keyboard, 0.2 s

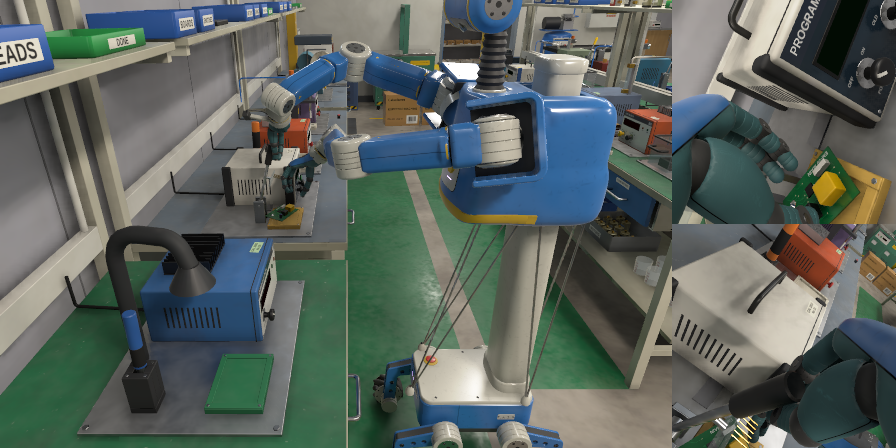R -196 439 1378, -12 99 0, 3 0 100, 0, tips 14 47 122, 22 52 125, 4 50 123. L -141 566 1410, -23 96 -17, 88 13 -46, 33, tips 15 -23 125, 21 -71 125, 4 -71 125. Base. Camera 655, -1 44 90, 100 2 0

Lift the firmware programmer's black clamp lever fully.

L> a1 f2 x1
